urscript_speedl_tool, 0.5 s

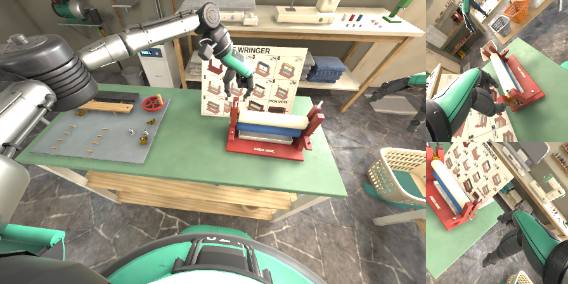R 479 294 303, -1 100 0, -26 0 97, 96, tips 15 -12 123, 21 106 124, 4 106 125, -13 107 122, -28 104 102. L 80 328 427, 0 100 2, -99 0 16, 24, tips 15 -20 124, 15 -74 125, 6 -44 74, -10 -40 65, -22 -39 59. Base. Head 6 50. Camera 546, -1 82 58, 100 1 0

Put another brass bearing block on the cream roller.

speedl(in_tool([0.000, 0.000, 0.000, 0.00, 0.00, 0.00]), a=5) # right
rq_move(0) # right
set_thumb([0.000, 0.000, 0.000]) # right
set_index([0.000, 0.000, 0.000]) # right
set_middle([0.000, 0.000, 0.000]) # right
set_ring([0.000, 0.000, 0.000]) # right
set_little([0.000, 0.000, 0.000]) # right
speedl(in_tool([0.000, -0.001, -0.025, 0.00, 0.00, 0.00]), a=5) # left
rq_move(193) # left
set_thumb([0.000, 0.000, 0.000]) # left
set_index([0.000, 0.000, 0.000]) # left
set_middle([0.000, 0.000, 0.000]) # left
set_ring([0.000, 0.000, 0.000]) # left
set_little([0.000, 0.000, 0.000]) # left
set_base([0.000, 0.000, 0.000])
set_head([0.00, 0.00])
